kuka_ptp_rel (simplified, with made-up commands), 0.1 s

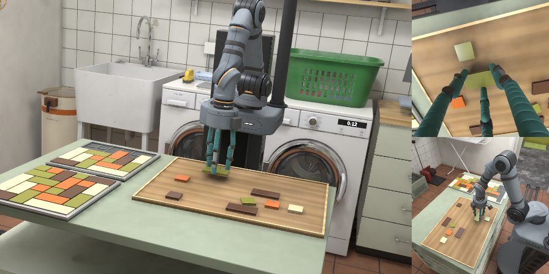R joints -46 55 20 135 -7 28 -48, 429 73 46, 1 0 -100, -54 84 0, 58. Torso joints 704. Camera 1891 456 573, -92 -27 -27, -31 95 9

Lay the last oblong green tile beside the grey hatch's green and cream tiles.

PTP_REL {A1 2.42, A2 0.61, A3 -1.23, A4 0.44, A5 -0.26, A6 0.89, A7 -3.24}
GRIP(48.8)
